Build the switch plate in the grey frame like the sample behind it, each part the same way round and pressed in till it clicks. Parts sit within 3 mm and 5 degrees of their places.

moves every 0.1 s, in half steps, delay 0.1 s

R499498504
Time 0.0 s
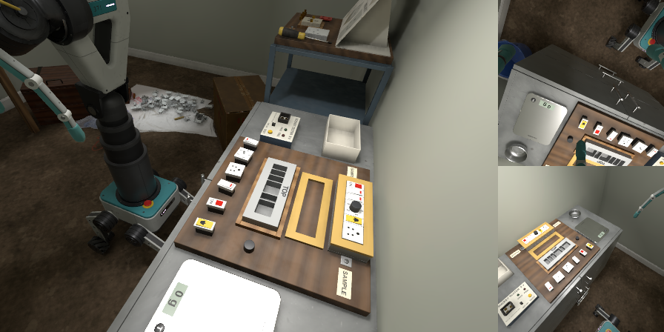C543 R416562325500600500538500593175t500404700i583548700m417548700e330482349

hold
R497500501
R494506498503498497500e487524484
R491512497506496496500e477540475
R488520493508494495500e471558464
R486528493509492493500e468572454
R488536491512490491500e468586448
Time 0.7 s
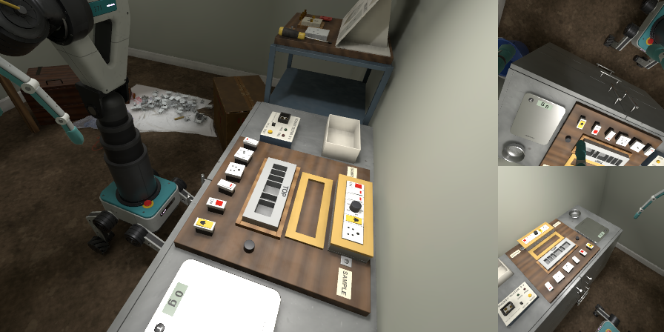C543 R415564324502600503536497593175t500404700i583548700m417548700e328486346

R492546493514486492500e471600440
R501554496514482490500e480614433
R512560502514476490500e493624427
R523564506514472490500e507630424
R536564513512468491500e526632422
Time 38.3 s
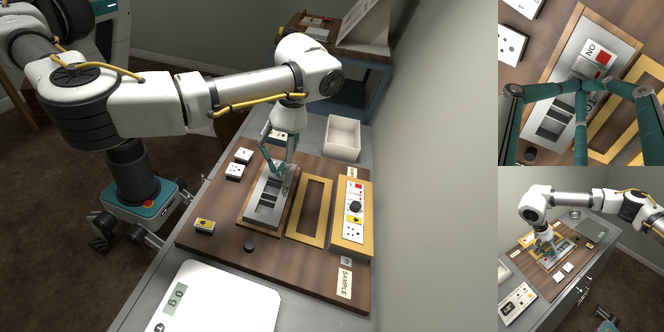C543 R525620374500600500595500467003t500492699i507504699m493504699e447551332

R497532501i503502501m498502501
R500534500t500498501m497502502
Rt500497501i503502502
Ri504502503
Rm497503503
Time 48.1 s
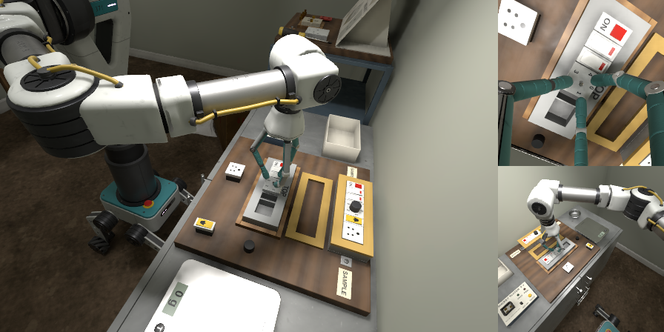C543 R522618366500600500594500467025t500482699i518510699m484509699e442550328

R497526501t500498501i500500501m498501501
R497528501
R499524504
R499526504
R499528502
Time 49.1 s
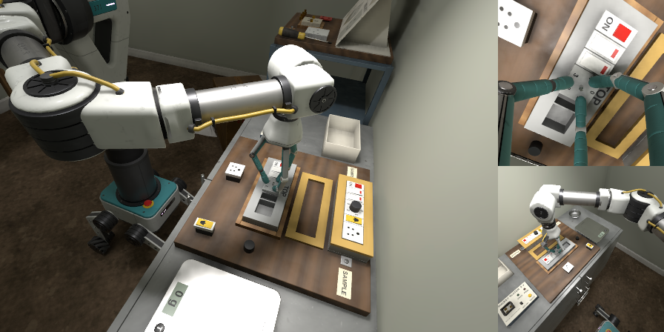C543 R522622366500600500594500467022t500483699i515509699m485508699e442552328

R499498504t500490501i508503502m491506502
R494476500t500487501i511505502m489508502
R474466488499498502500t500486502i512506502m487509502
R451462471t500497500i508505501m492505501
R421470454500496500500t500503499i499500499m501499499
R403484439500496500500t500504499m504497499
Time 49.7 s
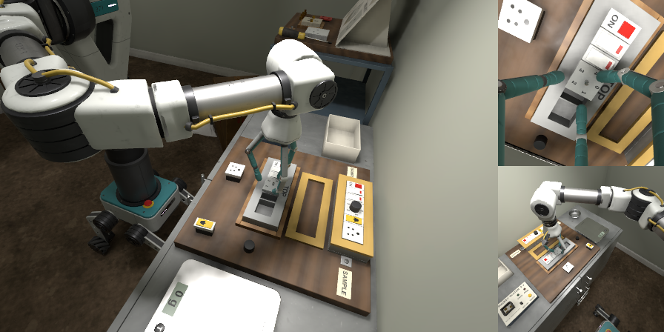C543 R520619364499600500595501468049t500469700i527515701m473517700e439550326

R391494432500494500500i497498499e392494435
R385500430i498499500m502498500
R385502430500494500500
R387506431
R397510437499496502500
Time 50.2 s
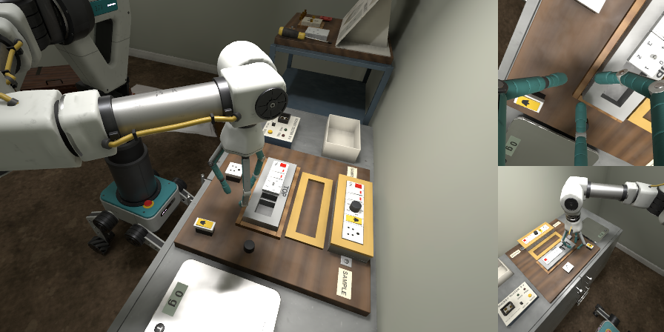C543 R498617350500600500596500471041t500473699i523513700m477513700e417549312

R410512444499496502500
R429516457
R447518470
R469512485
hold
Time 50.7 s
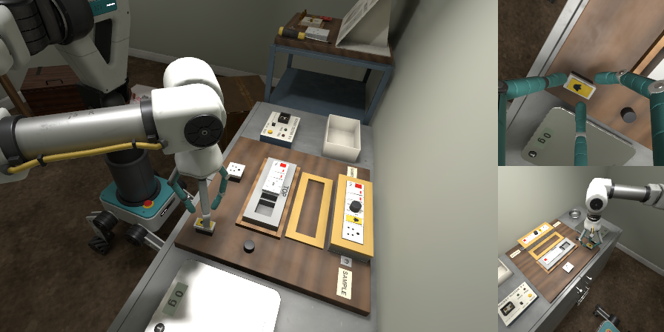C543 R481620338500600500596500474040t500473699i523513700m477513700e397550306

hold
hold
R499508502500498500500
R499518502
R500526500
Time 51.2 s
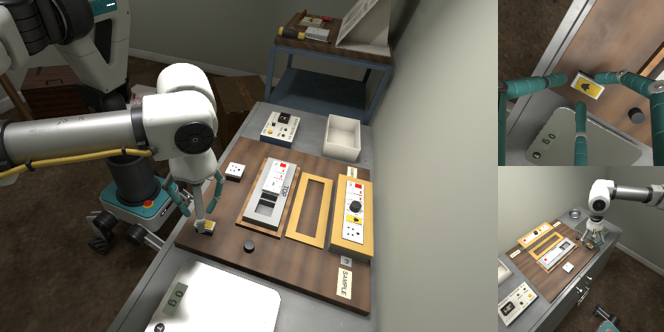C543 R479622337500600500597500474040t500473699i523513700m477513700e396551306

R499526502
R499520502
R499512504
R499506502
R499502502499500502500
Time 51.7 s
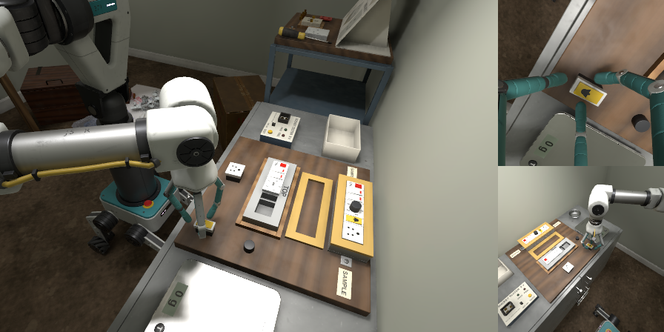C543 R479627337500600500597500474040t500473699i523513700m477513700e396552306

hold
Rt500502500i497499500m503499500
Rt500508500i492496500m507496500
Rt500511500i489494500m510494500
Rt500510500i495497500m504497500
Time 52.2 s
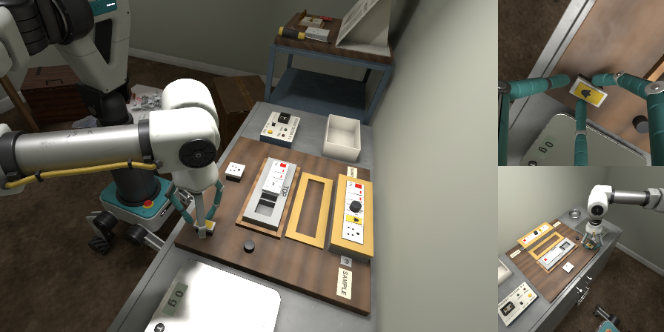C543 R479627337499600500597501474029t500479699i517510700m482510700e396552306

Rt500504501i500500499m500501500
Rt500502499i494497498m506497498
Rt500504498i488493496m513493496
Rm512493496
Rt500505498i490496497m511495496
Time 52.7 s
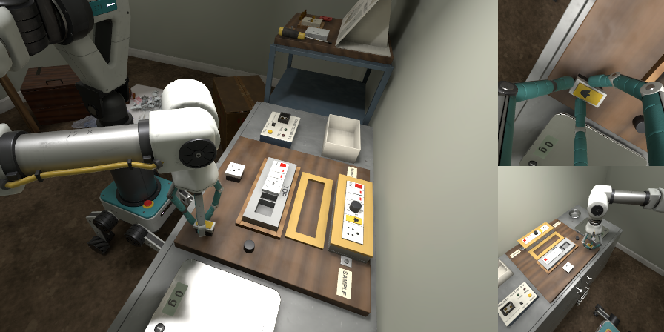C543 R479627337499600500597501474022t500484699i515507699m484508700e396552306

hold
Ri489497497m510496497
hold
hold
R499482504
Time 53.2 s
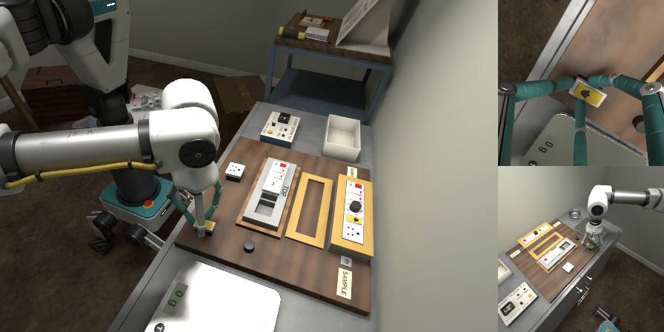C543 R479627337499600500597501474021t500484699i515508699m484508700e396552306

R499466504500504500500
R501452504501528498500
R504446506499558497500
R519450511497592497500e516482502
R537456520497614497500
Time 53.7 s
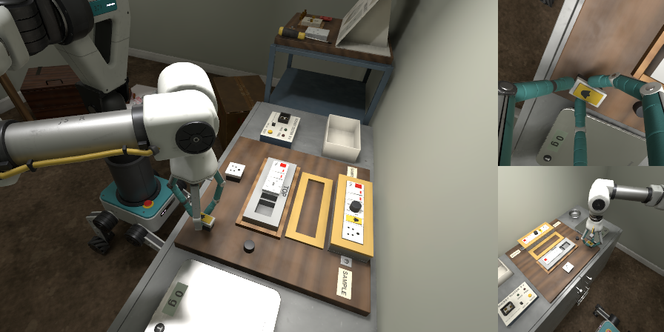C543 R480620337500600500590500456021t500484699i515508699m484508700e396551306

R554464526497626497500
R561472531497630497500
R565480532494630498500i489497497m511497497
R567484533494632498500
R569488534494632500500e583492530
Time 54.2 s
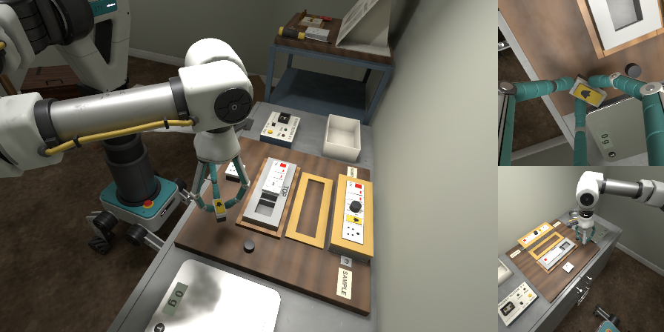C543 R491614342500600497523497403021t500484699i515508700m484509700e408548309

R569490534494632500500
R569492534494632500500
R569494532494632500500
R569496532495632502500
R569496532497630503500
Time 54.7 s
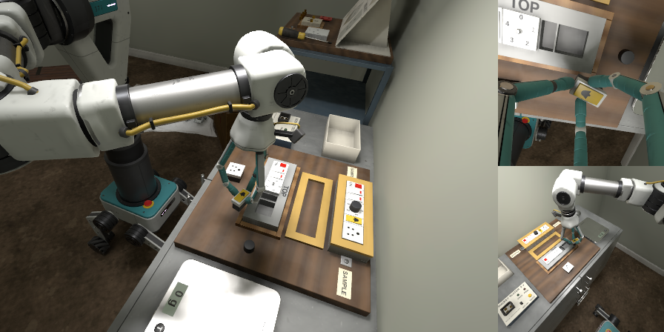C543 R505613348495600495434493425021t500484698i515508700m484509700e425547316

R567500531497628503500
R564500530497622503500
R555504524499610504500
R546504521499594502500
R535508515499574502500
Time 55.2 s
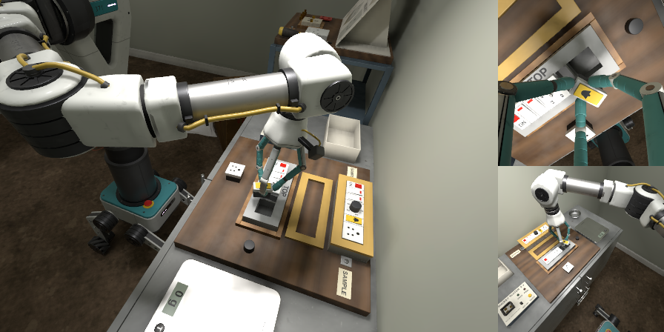C543 R518613354489599501401489501021t500484698i515508700m484509700e440548326

R523508513500554500500t500503499i489498497m512496496
R514514509500532500500
R506520507
R502522505498506499500
R501518504
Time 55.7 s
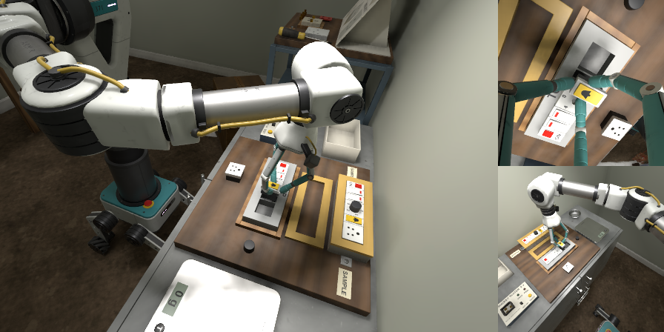C543 R523616356489599504406488532022t500484698i515509700m484509700e444550330

R499510504
R499504504500500500500
hold
hold
hold
hold
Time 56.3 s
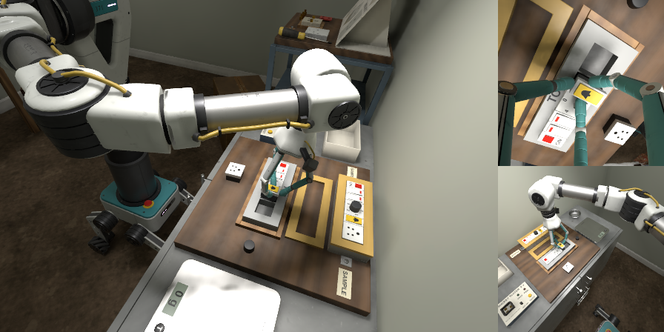C543 R523619356489599504406489532022t500484698i515509700m484509700e444552330

hold
R499500502501500503500
hold
R499504502
R499504502
R499504502
R502502501497498497500
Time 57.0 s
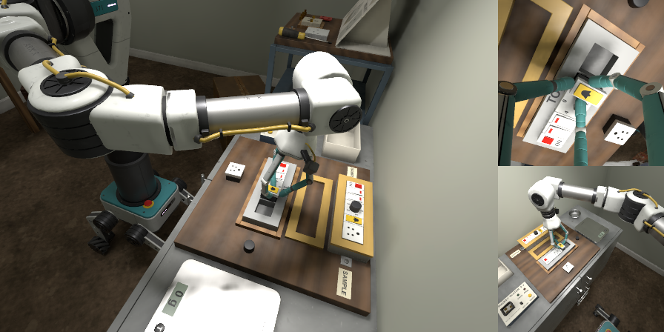C543 R523620356488599504406487532022t500484698i515509700m484509700e445552331

R499502502495498492500
R494500504495500485500
R489502507495500485500t500502500m512497496
R489502507496500488500
R492502505498500493500
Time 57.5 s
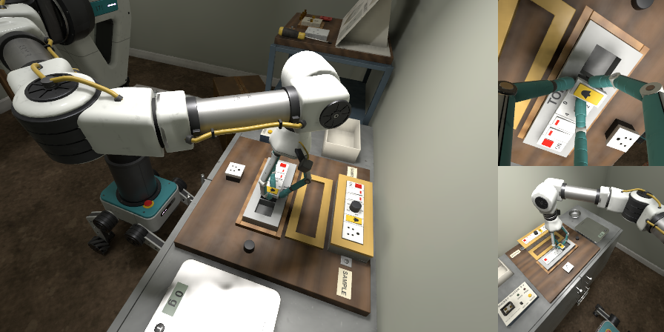C543 R522621356495600501405495532022t500484699i515509700m484509700e442553328

hold
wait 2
Rt500502499i491498497m509498497
Rt500501500i497499499m503499499
Rt500499500i500501500m499500500
Rt500499500i501501500m499501500
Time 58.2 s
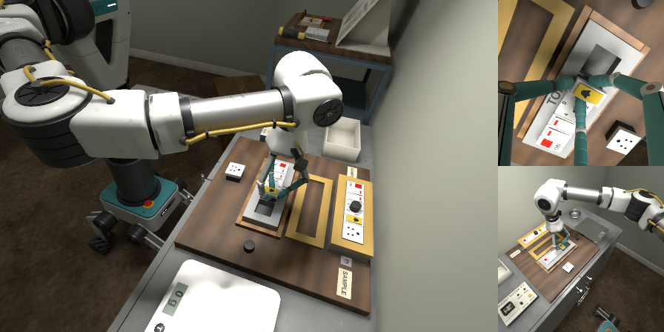C543 R522621357497600501405497532023t500483699i516508700m483509699e440553326

Rt500498500i501501500m499501500
Rt500497500i502502500m498502500
Rt500496500i503502500m497502500
Rt500497500i503502500
Rt500498500m499501500
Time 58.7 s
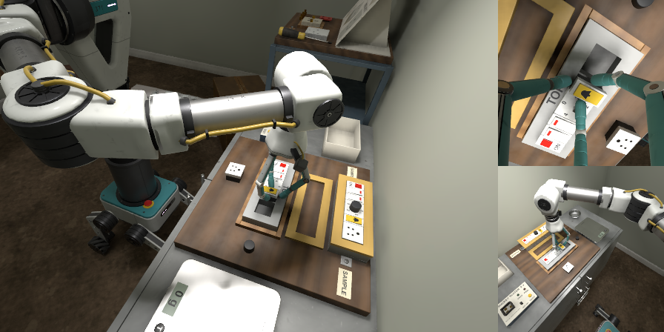C543 R522621357497600501405497532031t500479699i519511700m480511700e440553326

hold
R499494502t500499500
R497480501499500497500
R497466503498502495500t500502500i497498500m503499500
R492466504t500508500i492496500m507496500
R489474507t500511500i489494500m510494500
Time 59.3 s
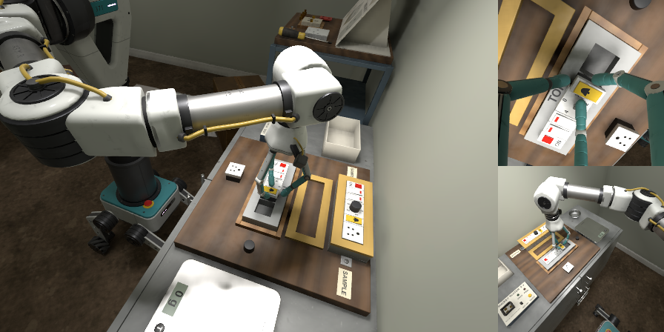C543 R522618356499600501405499533030t500479699i519510700m481511700e439552326

R486488508t500506501i499500500m505497500
R486494508t500504499i494496498m506496498
R489498507t500502500i497498500m502499500
R492500505t500502499i498499499m502499499
Rt500506499i495497498m506497498
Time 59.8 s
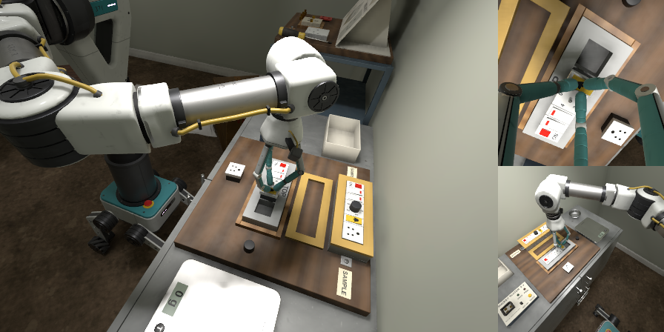C543 R520616357500600500406499533009t500489699i509505699m491505699e438551324

R497502503t500499500i499500500m500500501
R499506504t500502499i495497499m503498499
R499512504t500499501i502501501m498501501
R499520502t500502500i499499499m502499499
R499524502t500505499i495497498m506497498e498506499
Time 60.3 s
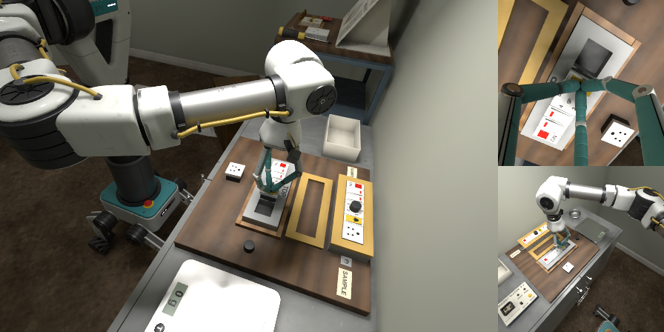C543 R519618358500600500406499533003t500491699i507504698m493504698e437552324

R497530501m507496498
R497532501
R497528501i495497498
R497532501
hold
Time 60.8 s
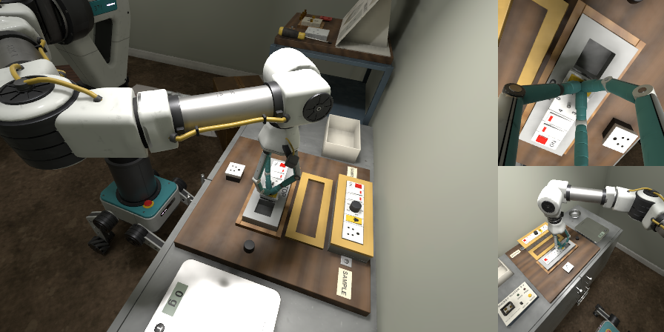C543 R519621358500600500406500533000t500494698i505503697m495503698e437552324

hold
hold
R499498502t500499500i498499499m502498499
R496476505499498502500t500486502i509505501m490505501
R475466527t500473502i522513502m477513502
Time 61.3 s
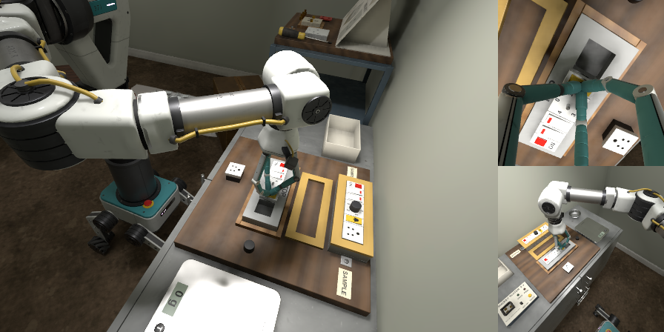C543 R519622358500600500406500533000t500494697i506503697m495503697e437553324

R450462554498496499500t500471502i525515502m474515502
R428474580498496499500i517510501
R417490593500494500500m493504500
R417504593
R421512588502494501500
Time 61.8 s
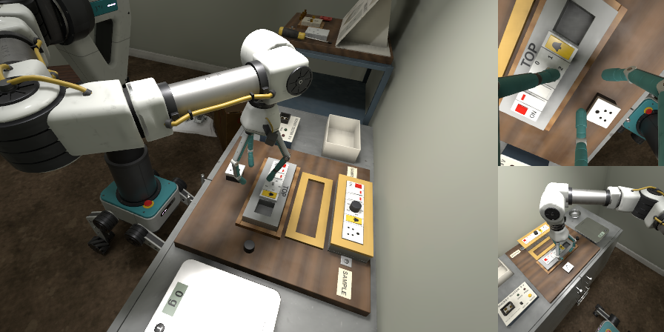C543 R508617370500600499405500530061t500463699i532519699m468519699e434551322

R436518570
R454522551
R472516530
hold
R495502507
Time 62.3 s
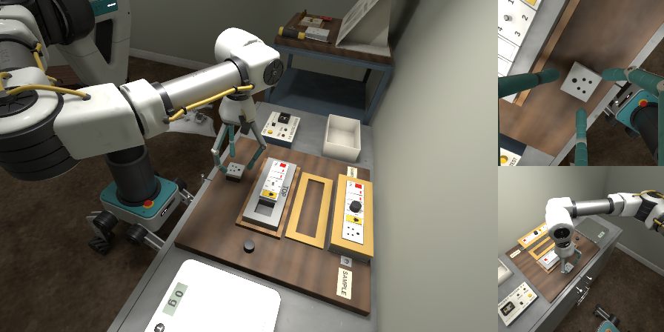C543 R497621381500600500404500528062t500463699i532519699m468519699e433554321

hold
hold
hold
R501506503
R501516503498498499500
R502524501
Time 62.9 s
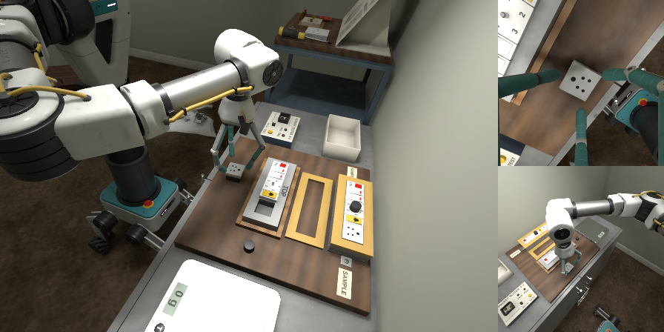C543 R497621382500600500404500528062t500463699i532519699m468519699e433555321

R501526503
R499520502
R499514504
hold
R499502502
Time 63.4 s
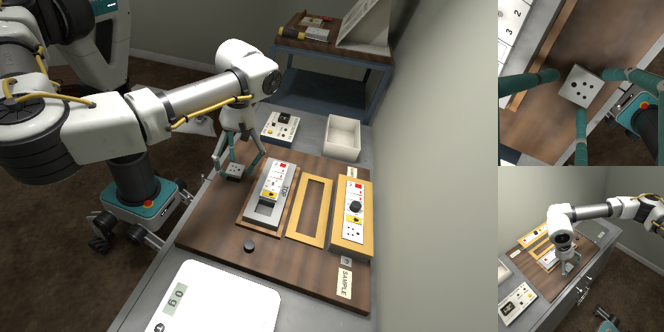C543 R498626382500600500404500527062t500463699i532519699m468519699e433557321

hold
Rt500505500i495497500m505497500
Rt500511500i490494500m510494500
Rt500503499i496497499m504497499
Rt500504499i492496498m508496498
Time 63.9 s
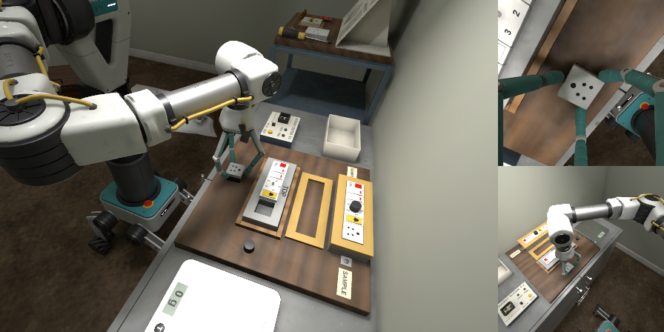C543 R498627382500600500404500527050t500470699i528515700m472515700e433557321

Rt500503499
Rt500506499i490496498m510496498
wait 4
R499480504
R500460500499500502500i490496498m510496498
R509436486501502504500
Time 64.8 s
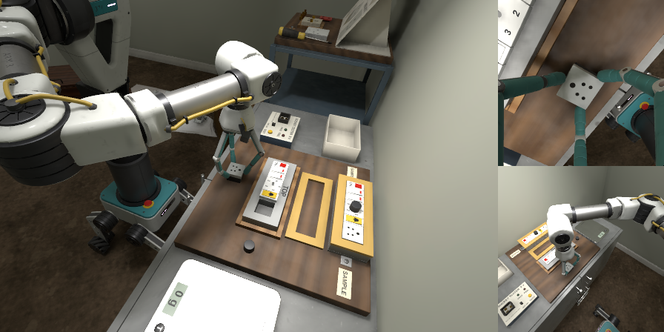C543 R498626382500600500404500527048t500471698i527514699m472515699e433557321

R521426467502502507500
R537434439502504507500
R550450416504504508500
R559468398502504507500
R561482392504504508500
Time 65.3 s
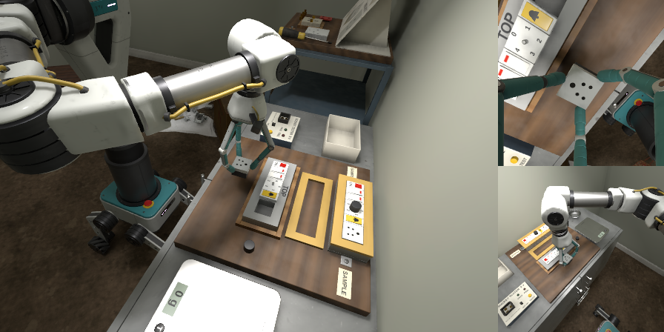C543 R503614373496600501404496529048t500471698i527514699m472515699e433551321

R559492398502504507500
R553500407502504507500
R542506426
R531512445499502504500
R517518472
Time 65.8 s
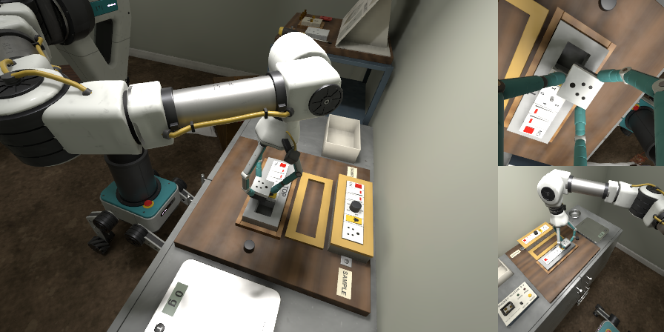C543 R514613353490599504406489531048t500471698i527514699m472515699e436549323

R508522490
R502522501
R499518504
R499512504
Rt500503500i489497498m511497498
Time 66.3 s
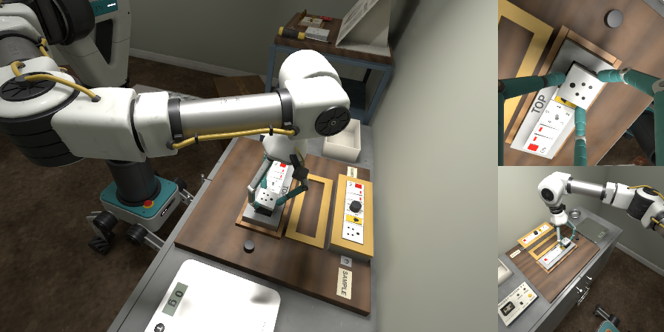C543 R517617349489599503406489532048t500471698i527514699m472515699e438551325

hold
hold
Rt500504499m510497498
hold
hold
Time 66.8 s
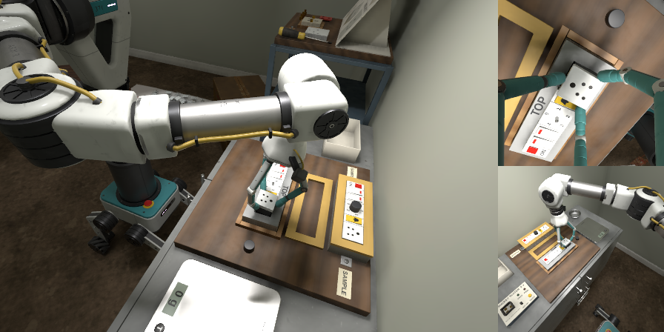C543 R517618349489599503406489532048t500471699i527515699m472515699e438551325

R501496504i490497498
R501498504499500497500
R501502504
R501504504
R501504503499500497500
R499502502498500493500
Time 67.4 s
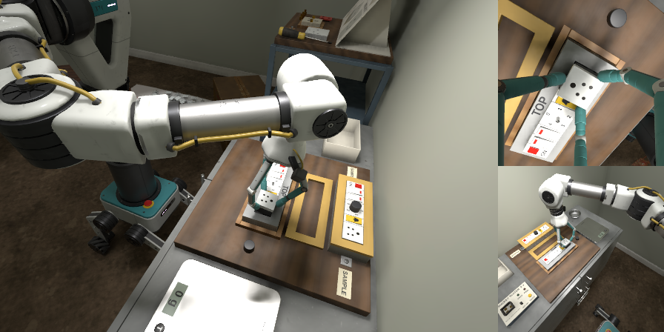C543 R517619349491600503406490532048t500472699i527515699m472515699e437552324

R494502504496500488500
R490502505495500485500
R489504507495500485500
R492502505
R493500506
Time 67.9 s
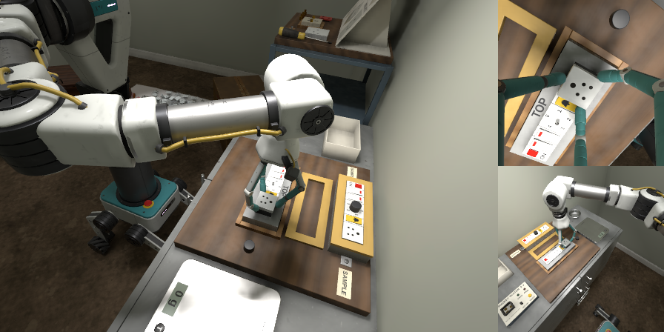C543 R517620349498600500405498532048t500472699i527515699m472515699e433552321

hold
Rt500503499m511498498
hold
hold
Rt500501500i495499499m505499499
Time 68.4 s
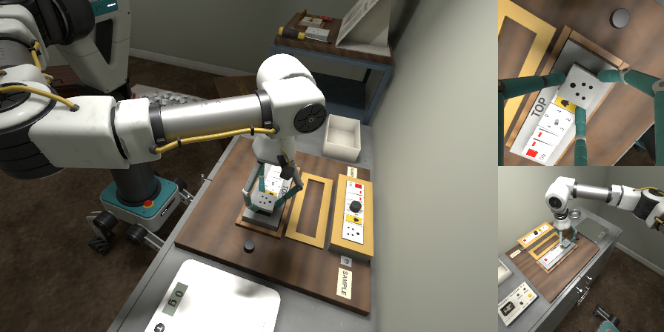C543 R516621349500600499405500532048t500471698i527515699m472515699e432553320

Rt500500501i499500500m500499500
Rt500499500i501501500m499500500
Rt500499500i501501500m499501500
Rt500498500i502501500m499502500
R499498502t500497500i502502500m498502500
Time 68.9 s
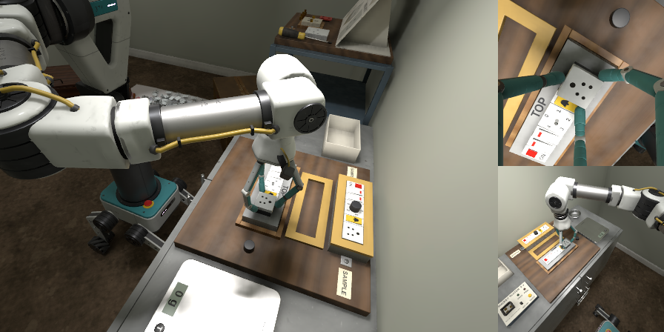C543 R516621350500600500405500532052t500470699i529516699m471515699e432553321

Rt500496500i503502500m497502500
Rt500496500i502502500m498501500
Rt500497500m499501500
hold
R499490504e499492497
R499478502500502500500
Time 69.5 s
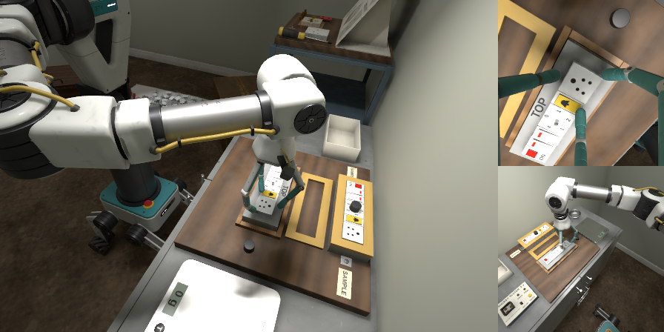C543 R516621349500600500405500532060t500464699i532518699m468518699e432553321

R499470502t500505501i495498500m505498500
R499472502t500510501i490495500m510495500
R499482502t500511500i490494500m510494500
R502492501t500512500i490494500m510494500
R501498503t500504499i497498499m503498499
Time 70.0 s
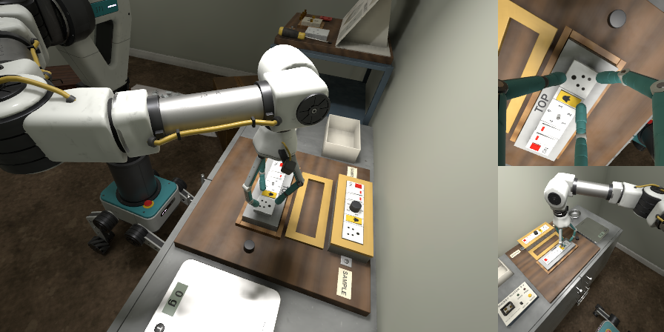C543 R516617349500600500406500533040t500474700i523513699m477513699e432550320

R501502503t500507498i491495498m508495498
R499506502t500502500i497498500m503499500
R499510502t500502500i498499500m503499500
R499516502t500499501i501501501m499501501
R499522502t500502500i497498500m502498500
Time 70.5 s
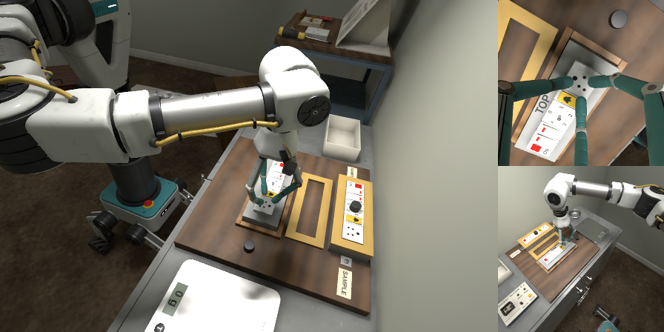C543 R517618349500600500405500533023t500482699i515509699m485509699e433550321

R499526504t500506499i492495498m507495498
R497528503t500500501i501501501m499500501
R497526503t500497501
R497522501
R497524501t500495502i506503502m495503502
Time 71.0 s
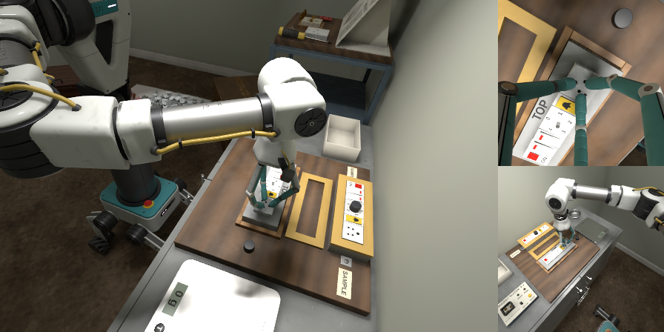C543 R517622349500600500406500533014t500486698i511507698m488506698e432552320

Rt500494502i507504502m494504502
Rt500493502i508505503m493505503
Ri509505503m492505503
Rt500492502i509506503m491506503
Rt500491503i510506504
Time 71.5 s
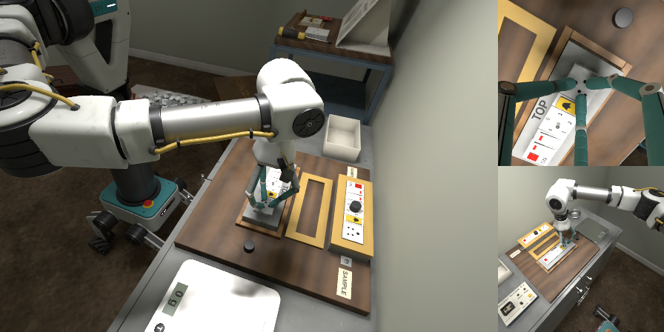C543 R517622349501600500406501533015t500486698i512507698m488507698e432553321

R497518501t500487503i512507504m488508504
R497496501501496503500t500486503i513508504m487509504
R500474500501490503500t500496502i505503503m495503503
R512464496500482500500t500503501i498499501m502499501
R529462491500476500500t500508499
R550470484498470499500t500503499i497498499m503498499
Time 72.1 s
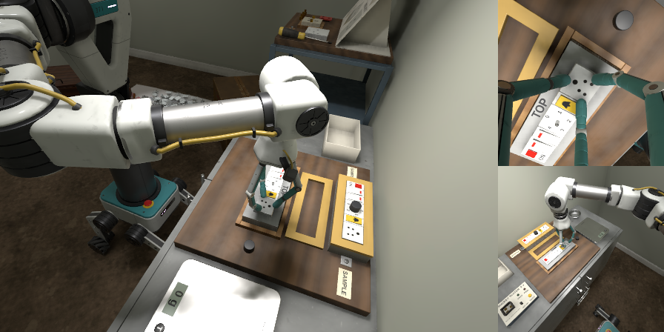C543 R517620349500600500404500528028t500480700i518510701m482511701e433552321

R570484479500462500500t500506498i493496497m507496497
R582494475500458500500t500503500i497498500m503498500
R584502473500456500500t500502499i497498499m503498499
R580508474499460497500t500505499i493496498m507496498
R570512477499464497500t500500501i501501501m499500501
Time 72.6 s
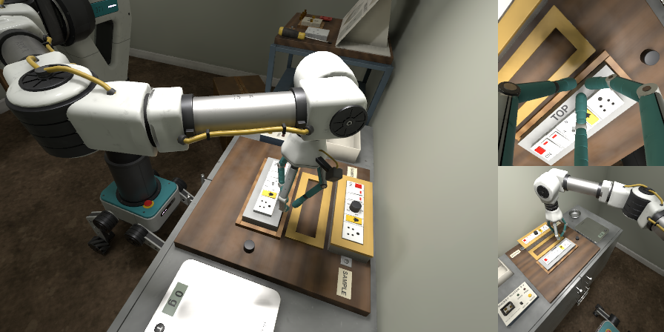C543 R531617344499600501400499503013t500487699i511506699m489506699e444549329

R553516483499470497500
R534520489498476499500t500497501
R517526495i501501500
R507530498
R501530503499498497500
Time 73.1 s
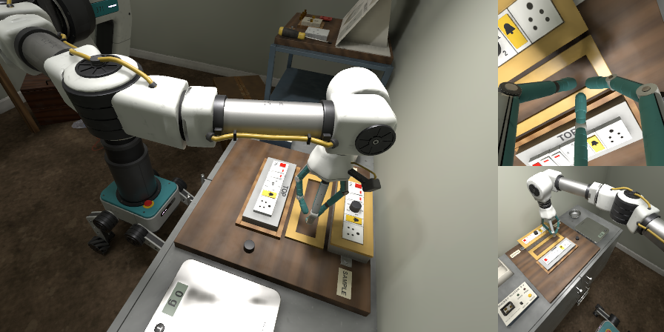C543 R542621340499600500402499482014t500487700i512507700m489506700e453550338

R499524502
R497514501
hold
R499500504
hold
